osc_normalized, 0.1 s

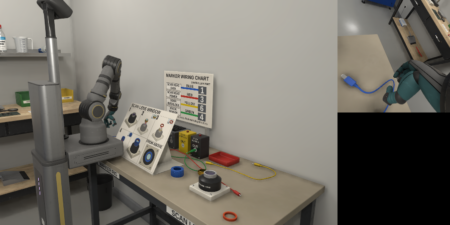R 300 275 79, 13 -34 -93, -37 86 -37, 16, tips 14 19 91, 14 57 92, 5 37 62. Base. Camera -477 -1249 531, 62 75 -21, 77 -64 0

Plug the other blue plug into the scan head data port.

[0.005, -0.009, 0.001, -0.028, -0.013, -0.174, 0.70, 0.000, 0.000, 0.000, 0.000, 0.000, 0.000, 0.000, 0.000, 0.000, 0.000, 0.000, 0.000]
